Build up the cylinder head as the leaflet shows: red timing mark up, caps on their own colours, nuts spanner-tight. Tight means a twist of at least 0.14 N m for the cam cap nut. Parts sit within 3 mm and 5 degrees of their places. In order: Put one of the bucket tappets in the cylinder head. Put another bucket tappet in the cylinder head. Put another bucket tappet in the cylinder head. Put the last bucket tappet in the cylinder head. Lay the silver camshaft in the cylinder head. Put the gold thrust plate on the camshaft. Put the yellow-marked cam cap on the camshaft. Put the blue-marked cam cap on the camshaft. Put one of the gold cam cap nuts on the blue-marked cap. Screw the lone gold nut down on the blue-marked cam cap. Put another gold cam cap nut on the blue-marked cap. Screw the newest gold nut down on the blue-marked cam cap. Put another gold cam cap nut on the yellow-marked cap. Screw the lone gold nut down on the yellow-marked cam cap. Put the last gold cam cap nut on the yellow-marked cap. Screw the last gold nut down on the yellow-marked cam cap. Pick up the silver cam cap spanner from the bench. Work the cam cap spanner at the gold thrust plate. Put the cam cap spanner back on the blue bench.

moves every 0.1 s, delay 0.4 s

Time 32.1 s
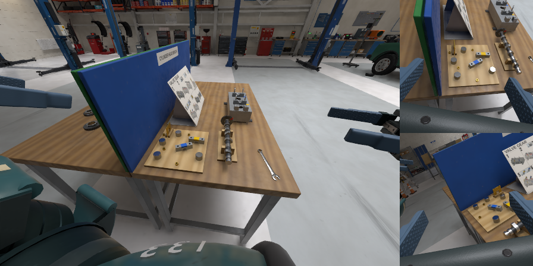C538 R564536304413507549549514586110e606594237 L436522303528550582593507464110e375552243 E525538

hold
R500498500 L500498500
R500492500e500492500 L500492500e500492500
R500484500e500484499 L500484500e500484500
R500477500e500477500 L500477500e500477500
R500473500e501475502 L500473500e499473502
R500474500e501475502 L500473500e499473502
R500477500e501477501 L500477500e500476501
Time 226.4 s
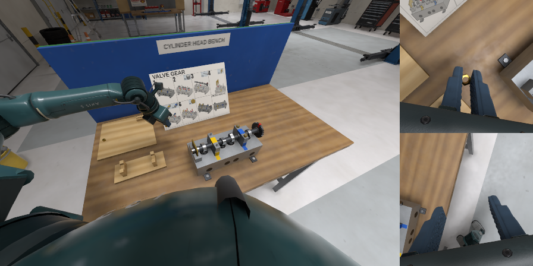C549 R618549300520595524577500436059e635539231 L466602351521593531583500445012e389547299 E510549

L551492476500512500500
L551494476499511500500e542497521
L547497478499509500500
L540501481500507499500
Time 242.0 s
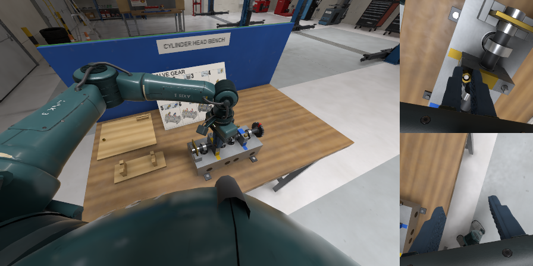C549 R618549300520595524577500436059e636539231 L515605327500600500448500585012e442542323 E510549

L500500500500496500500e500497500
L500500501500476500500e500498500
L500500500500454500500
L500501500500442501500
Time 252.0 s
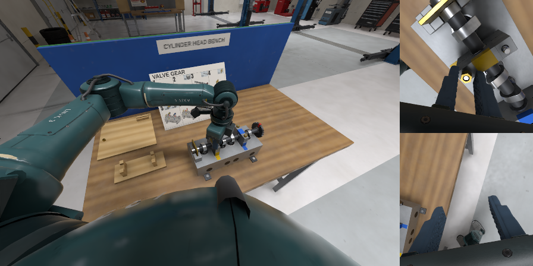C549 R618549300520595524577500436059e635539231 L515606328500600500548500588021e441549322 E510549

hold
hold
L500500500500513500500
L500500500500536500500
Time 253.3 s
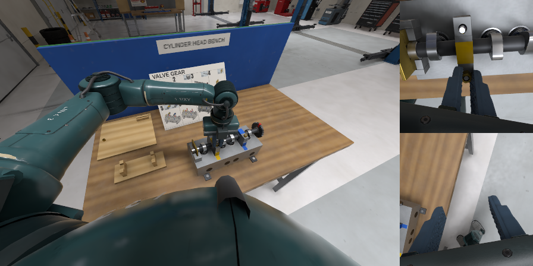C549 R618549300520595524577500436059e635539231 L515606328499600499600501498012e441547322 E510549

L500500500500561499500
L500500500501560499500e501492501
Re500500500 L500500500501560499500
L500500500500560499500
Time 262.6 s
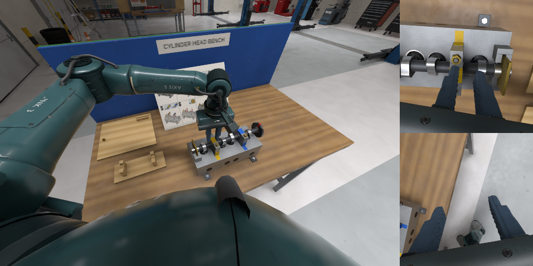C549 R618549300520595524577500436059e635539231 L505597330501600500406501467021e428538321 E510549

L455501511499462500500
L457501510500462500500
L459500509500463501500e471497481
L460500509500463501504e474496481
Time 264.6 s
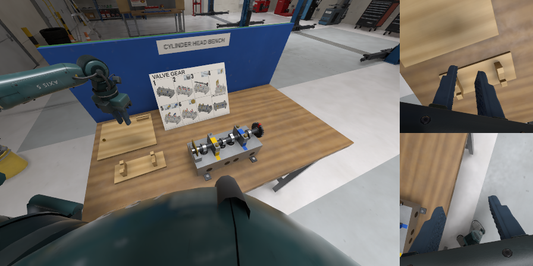C549 R618549300520595524577500436059e635539230 L420597348499600500599501487025e379539286 E510549

L462518508500463501500e499503498
L464524509500462501500e501504501
L467530508500463500500
L468537507500463500500
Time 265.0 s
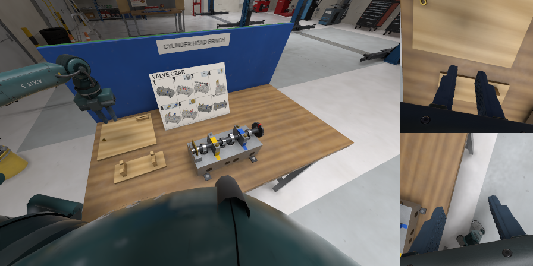C549 R618549300520595524577500436059e635539230 L402599352500600500588500548025e376539282 E510549

L469542507500462501500
L471543507500465501500
L474541506500469500500
L479536504501477500500
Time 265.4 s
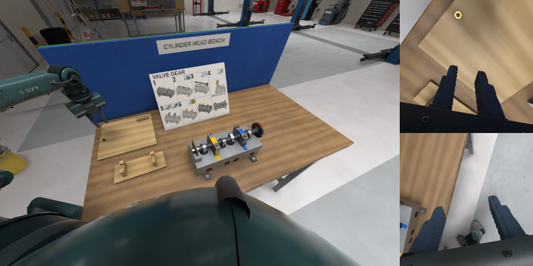C549 R618549300520595524577500436059e635539230 L388608355500600499556500583025e377541282 E510549

L487529503501486501500
L494520501500494501500
L498509500500498500500
L500502500
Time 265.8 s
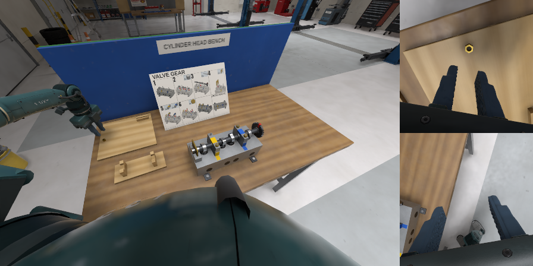C549 R618549300520595524577500436059e635539230 L376625357501600499508501600025e380546287 E510549

hold
hold
hold
L500506500500499500500
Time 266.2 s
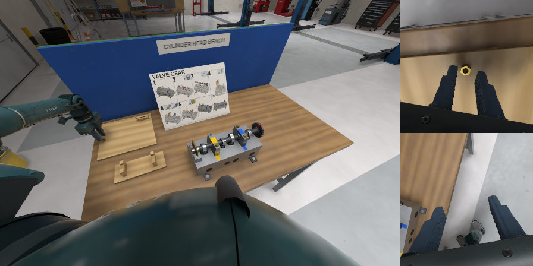C549 R618549300520595524577500436059e635539230 L372634358500600499495501600025e383550290 E510549

L500511499500498500500
L501513499500498500500
L501510500500498500500
L501506500
L500502500
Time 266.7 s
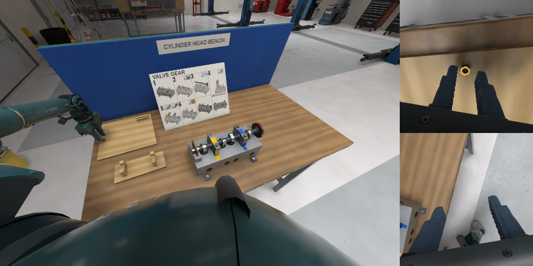C549 R618549300520595524577500436059e635539230 L372635358500600500494500600025e383551290 E510549

hold
hold
L500500500500500500475
hold
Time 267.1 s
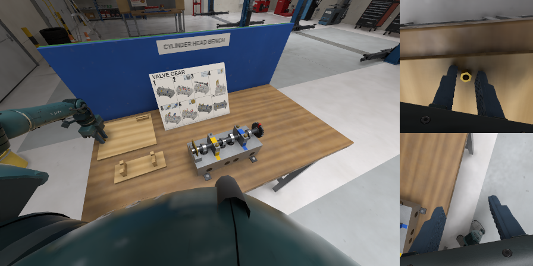C549 R618549300520595524577500436059e635539230 L373639358500600500491500600025e384553291 E510549

hold
hold
hold
hold
hold
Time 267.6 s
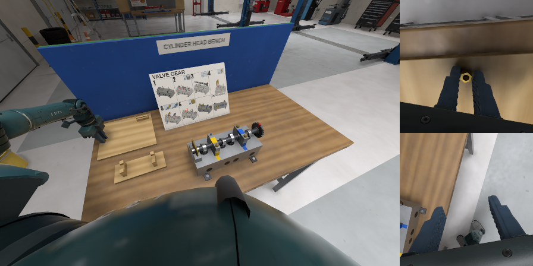C549 R618549300520595524577500436059e635539230 L373639358500600500491500600013e384553291 E510549

hold
L504487500
L510476499
L526472497500505500500
L541477494500510500500
L551482493500513500500
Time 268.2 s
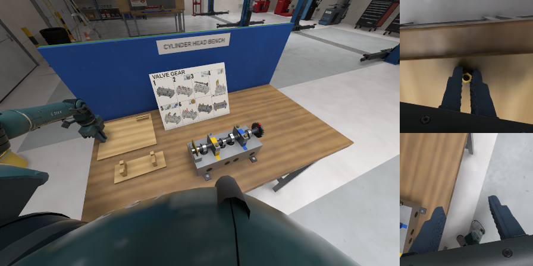C549 R618549300520595524577500436059e635539230 L373639358500600499491501600012e384553291 E510549

L553485493500515500500e498491499
L555486493500517500500e502493505
L555486493499518500500e504496506
L555486492499519499500e507496511
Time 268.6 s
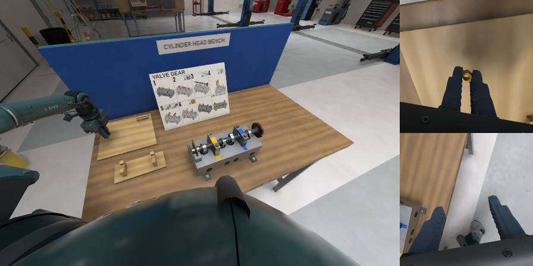C549 R618549300520595524577500436059e635539230 L385628356500600500501500600012e380547287 E510549

L554487492500520499500
L555487492500521500500
L555486493500522500500
L555486493499522500500
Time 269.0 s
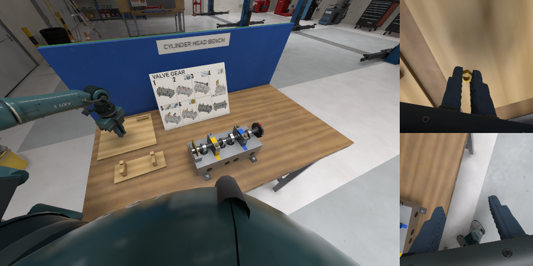C549 R618549300520595524577500436059e635539230 L408623353499600500525500597012e380545288 E510549

L554486493500522499500
L554486493500522499500
L554486492500522500500e525495524
L555487492500522500500e530494526
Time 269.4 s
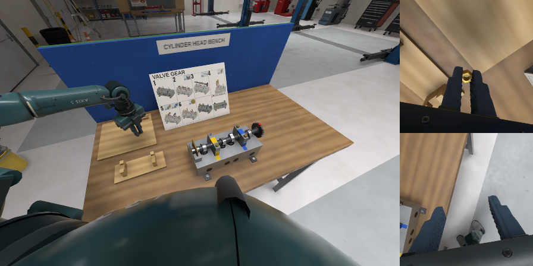C549 R618549300520595524577500436059e635539230 L431617351499600500554500584012e385543294 E510549

L555487492500521499500
L555486492499520499500
L555485492500520499500
L554486493500519500500
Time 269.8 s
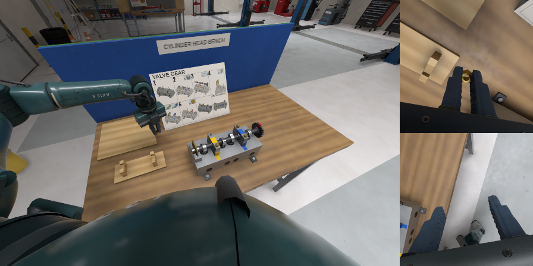C549 R618549300520595524577500436059e636538230 L454611348499600500578500563012e393542303 E510549

L554487492500518500500
L555487492500517500500
L553487493500516499500
L550490493500513499500e544492510
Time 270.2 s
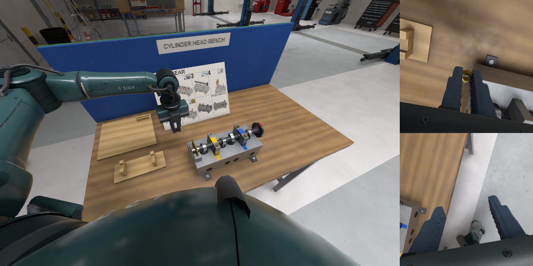C549 R618549300520595524577500436059e635539231 L477605345500600500593500537012e407540313 E510549

L543495494500510499500e539495507
L529505496501506500500
L514513498500503500500
L504512499
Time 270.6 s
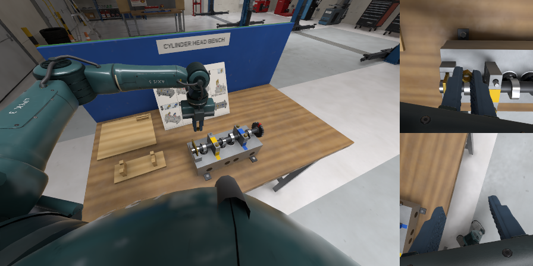C549 R618549300520595524577500436059e635539231 L499599342500600500599500514012e426539321 E510549

L501505500500500499500
hold
hold
hold
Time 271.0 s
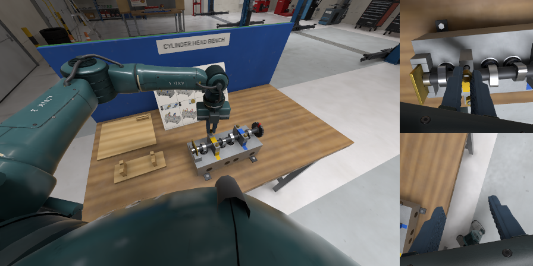C549 R618549300520595524577500436059e635539231 L510602341500600500600500506012e438539323 E510549

L499502500501500501500
L499505499
L500506499
L500506500
L500506500
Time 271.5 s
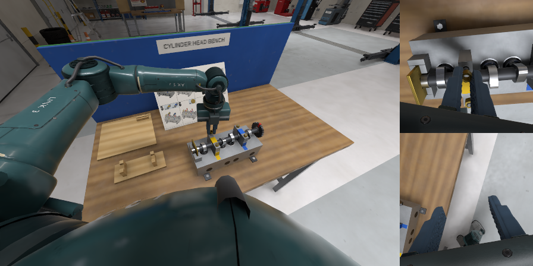C549 R618549300520595524577500436059e635539231 L510602341500600500600500506012e438540323 E510549

hold
L500500500
hold
hold
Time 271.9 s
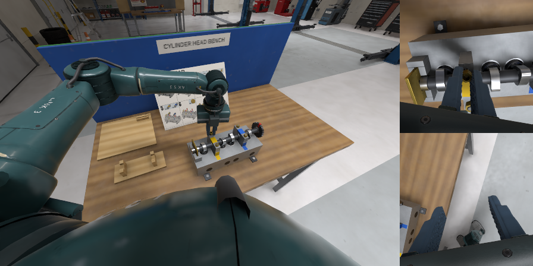C549 R618549300520595524577500436059e635539231 L510605341500600501600500506012e438541323 E510549

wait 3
L500500500500523500500
L500500500500546500500
L500500500500556500500
L500500500500557500500
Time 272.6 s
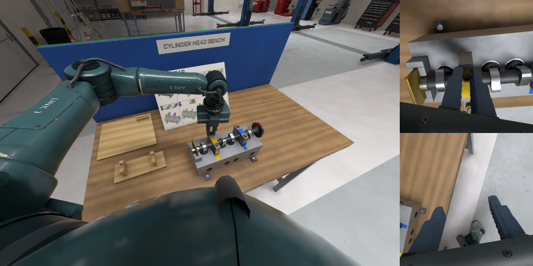C549 R618549300520595524577500436059e635539231 L510605341499600501600500506012e438541323 E510549

L500500500500557500500
L500500500500557500500
L500500500500557500500
L500500500500557500500
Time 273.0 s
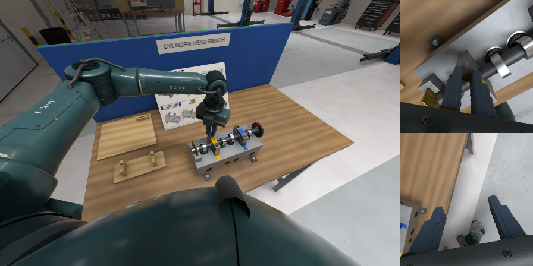C549 R618549300520595524577500436059e635539231 L510605341500600501585501447012e438541323 E510549

L500500500501557500500
L500500500501557500500
L500500500500557500500
L500500500500556501500e501497500
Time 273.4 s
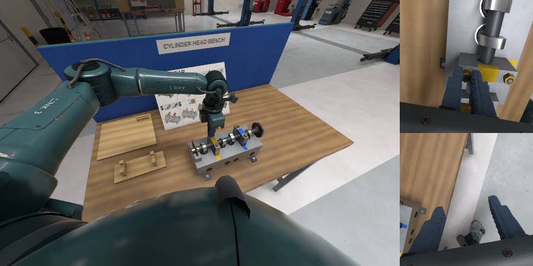C549 R618549300520595524577500436059e635539231 L510605341500600501518501402012e438541323 E510549

L500500499500556501500
L500500499500557501500
L500500499500558501500
L500500499500558501500
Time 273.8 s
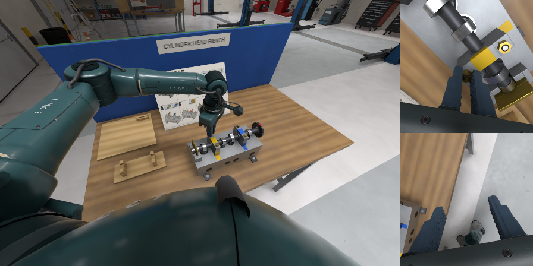C549 R618549300520595524577500436059e635539231 L510605341500600501440501420012e438541323 E510549

L500500499500557501500
L500500499500557501500
L500500499500557501500
L500500499500553501500
